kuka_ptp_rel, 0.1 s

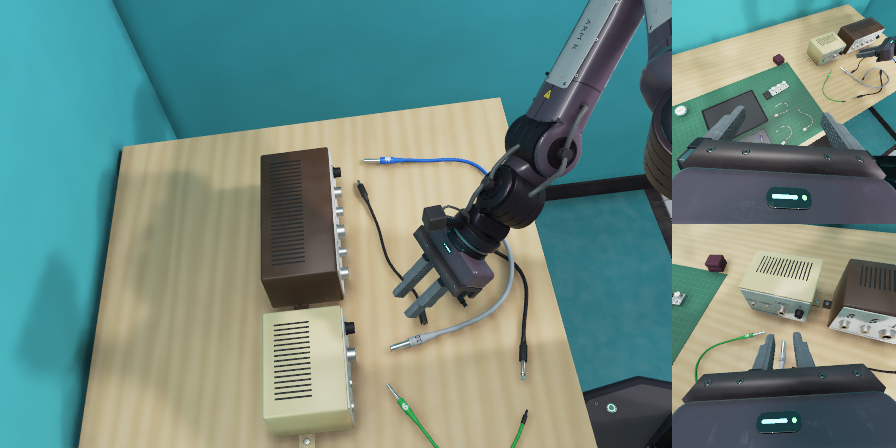R joints 77 144 -134 142 7 -21 -112, 263 -445 923, 68 -25 -69, -34 -94 -1, 26. L joints 79 56 -59 114 -66 16 -100, 487 64 1147, 20 -71 -67, -96 -28 0, 110. Torso joints 753. Camera 580 -122 1787, -32 -47 -82, -71 70 -12

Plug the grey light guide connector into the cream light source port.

R: PTP_REL {A1 -0.02, A2 -1.40, A3 -2.93, A4 0.00, A5 3.83, A6 -0.96, A7 -1.68}
